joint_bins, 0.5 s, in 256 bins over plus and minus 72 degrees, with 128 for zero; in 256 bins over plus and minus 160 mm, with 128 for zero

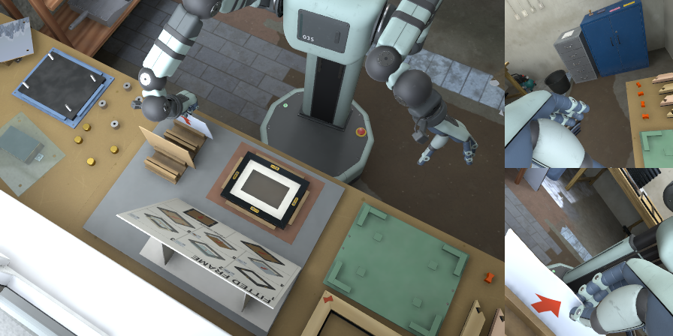R joints 132 4 -17 82 -39 -85 -154, 445 -290 151, 2 0 -100, -99 11 -2, 0, tips 13 33 105, 20 44 105, 6 43 106, -8 34 53. L joints 168 4 8 98 77 -39 64, 439 386 384, 38 18 -91, 43 -90 0, 81, tips 13 10 103, 18 -89 104, 3 -89 105, -11 -90 102. Torso joints 680. Base. Camera 934 213 1265, -33 -21 -92, -41 91 -6

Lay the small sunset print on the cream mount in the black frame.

137 124 148 130 132 126 145 1 128 127 128 128 128 128 128 128 128 128 129 125 128 128 128 128 128 128 128 255 128 128 128 128 128 128 128 128 128 128 128 128 128 128 128 128
